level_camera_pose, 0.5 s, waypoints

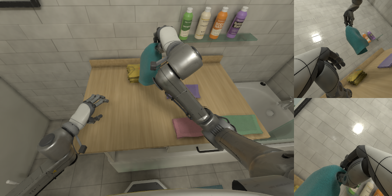R 54 303 523, -14 72 68, -16 -69 71, 5, tips 17 43 133, 25 65 136, 7 63 135, -11 58 131. L -200 529 344, 34 68 65, -28 74 -62, 67, tips 12 -10 134, 25 -92 135, 7 -92 136, -12 -93 131. Base. Head -5 52. Camera 1591, 2 79 62, 100 -2 0
R513576381486572568484431571005t500500500i500500500m500500500r500500500 L450632336534568565472574438067t500500500i500500500m500500500r500500500 B500500500 E500500

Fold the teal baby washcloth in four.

R511567381489570571489429569000t500509497i499491497m500497498r500501500 L454624339549546574477589460062t500498500i500503500m500502500r500502500
